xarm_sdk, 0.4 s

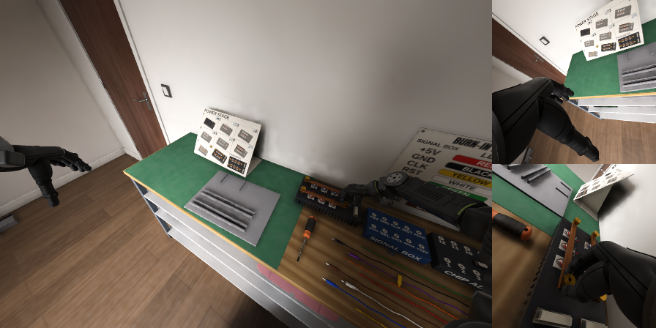R 502 -490 84, -2 5 -100, 78 62 2, 13, tips 12 25 105, 21 50 106, 6 51 105, -8 36 47, -18 35 42. L 425 332 404, 0 0 -100, -100 0 0, 81, tips 13 10 103, 18 -89 104, 3 -90 105, -11 -90 102, -24 -88 86. Base. Camera 137 -10 664, 75 -10 -65, -13 -99 0
right.set_servo_cartesian([501.6, -489.9, 83.9, 179.0, -3.1, 128.3])
right.set_gripper_position(135)
right.move_thumb(11.7, 25.1, 104.6)
right.move_index(20.6, 50.4, 106.2)
right.move_middle(5.6, 50.6, 105.0)
right.move_ring(-8.1, 35.8, 47.2)
right.move_little(-18.3, 35.1, 42.4)
left.set_servo_cartesian([424.8, 331.7, 403.9, 179.8, 0.0, -90.0])
left.set_gripper_position(850)
left.move_thumb(12.6, 10.4, 103.3)
left.move_index(17.7, -89.0, 104.3)
left.move_middle(3.3, -89.5, 105.3)
left.move_ring(-10.5, -90.1, 102.1)
left.move_little(-23.7, -87.9, 85.7)
base.move(0.0, 0.0, 0.0)

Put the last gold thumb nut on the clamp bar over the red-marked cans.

right.set_servo_cartesian([499.8, -488.6, 83.3, 178.3, -3.0, 90.5])
right.set_gripper_position(0)
right.move_thumb(14.9, 40.8, 100.5)
right.move_index(17.5, 38.6, 101.3)
right.move_middle(5.5, 47.5, 103.9)
right.move_ring(-8.2, 35.9, 47.0)
right.move_little(-18.0, 35.1, 42.3)
left.set_servo_cartesian([425.0, 331.7, 403.9, 179.9, 0.0, -90.0])
base.move(0.1, 0.1, 0.0)
